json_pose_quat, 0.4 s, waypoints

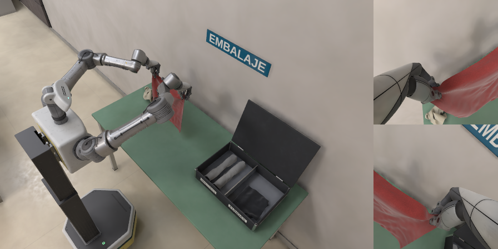R 769 -154 394, 0 0 -100, 100 -1 0, 0, tips 17 44 135, 26 54 136, 7 54 136, -11 51 131. L 772 136 394, 0 1 -100, -100 1 0, 0, tips 18 -47 135, 26 -56 136, 6 -53 135, -11 -52 132. Base. Camera -152 -1105 1603, 47 47 -75, 72 -69 2
{"right": {"position": [0.769, -0.154, 0.394], "rotation": [0.002, 0.711, 0.703, 0.000], "gripper": 0.000, "thumb": [0.017, 0.044, 0.135], "index": [0.026, 0.054, 0.136], "middle": [0.007, 0.054, 0.136], "ring": [-0.011, 0.051, 0.131]}, "left": {"position": [0.772, 0.136, 0.394], "rotation": [0.005, -0.705, 0.709, 0.001], "gripper": 0.000, "thumb": [0.018, -0.047, 0.135], "index": [0.026, -0.056, 0.136], "middle": [0.006, -0.053, 0.135], "ring": [-0.011, -0.052, 0.132]}, "base": [0.000, 0.000, 0.000]}

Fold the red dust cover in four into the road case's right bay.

{"right": {"position": [0.772, -0.157, 0.380], "thumb": [0.021, 0.073, 0.121], "index": [0.020, 0.035, 0.127], "middle": [0.006, 0.045, 0.131]}, "left": {"position": [0.775, 0.139, 0.380], "thumb": [0.021, -0.077, 0.120], "index": [0.020, -0.036, 0.127], "middle": [0.006, -0.045, 0.131], "ring": [-0.011, -0.053, 0.132]}}
